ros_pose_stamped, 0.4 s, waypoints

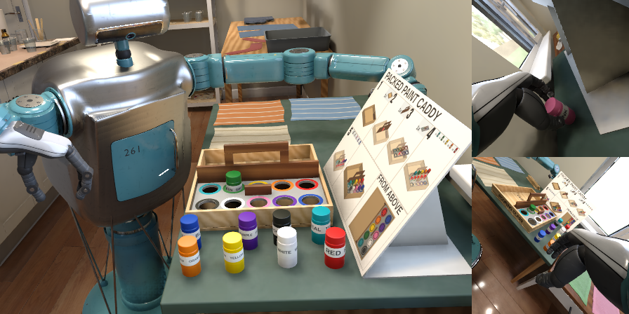R 424 -324 192, -6 4 -100, 57 82 0, 49, tips 15 15 124, 21 79 125, 4 79 126. L 741 436 61, 20 -7 -98, -82 53 -21, 47, tips 15 -16 124, 21 -78 125, 4 -78 125. Base. Camera 1073 -535 518, -65 63 -42, 72 69 -7
right_pose: {position: {x: 0.4243, y: -0.3243, z: 0.1924}, orientation: {x: -0.298, y: -0.954, z: -0.010, w: 0.035}}
right_gripper: {position: 0.0493}
right_thumb: {thumb_x: 0.0149, thumb_y: 0.0146, thumb_z: 0.1244}
right_index: {index_x: 0.0209, index_y: 0.0788, index_z: 0.1255}
right_middle: {middle_x: 0.0039, middle_y: 0.0791, middle_z: 0.1257}
left_pose: {position: {x: 0.7406, y: 0.4357, z: 0.0614}, orientation: {x: -0.477, y: 0.872, z: -0.081, w: 0.071}}
left_gripper: {position: 0.0473}
left_thumb: {thumb_x: 0.0148, thumb_y: -0.0156, thumb_z: 0.1243}
left_index: {index_x: 0.0213, index_y: -0.0779, index_z: 0.1255}
left_middle: {middle_x: 0.0044, middle_y: -0.0779, middle_z: 0.1252}
base: {forward: 0.0000, left: 0.0000, turn_left: 0.000}

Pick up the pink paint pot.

right_gripper: {position: 0.0492}
right_thumb: {thumb_x: 0.0152, thumb_y: 0.0148, thumb_z: 0.1243}
right_index: {index_x: 0.0208, index_y: 0.0787, index_z: 0.1255}
right_middle: {middle_x: 0.0039, middle_y: 0.0788, middle_z: 0.1257}
left_pose: {position: {x: 0.7408, y: 0.4356, z: 0.0609}, orientation: {x: -0.477, y: 0.872, z: -0.081, w: 0.072}}
left_gripper: {position: 0.0375}
left_thumb: {thumb_x: 0.0150, thumb_y: -0.0204, thumb_z: 0.1243}
left_index: {index_x: 0.0213, index_y: -0.0729, index_z: 0.1255}
left_middle: {middle_x: 0.0044, middle_y: -0.0729, middle_z: 0.1252}
